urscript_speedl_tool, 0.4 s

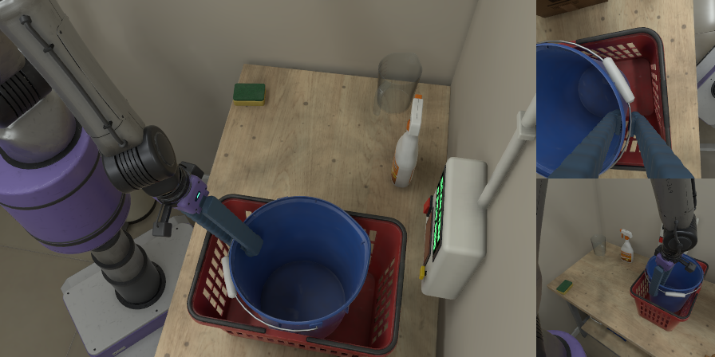R -130 1074 490, 28 96 9, -88 21 43, 12. Camera 1318, -6 86 51, 100 7 0

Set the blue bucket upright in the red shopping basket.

speedl(in_tool([0.006, 0.004, 0.017, -0.04, -0.01, 0.01]), a=5)
rq_move(195)
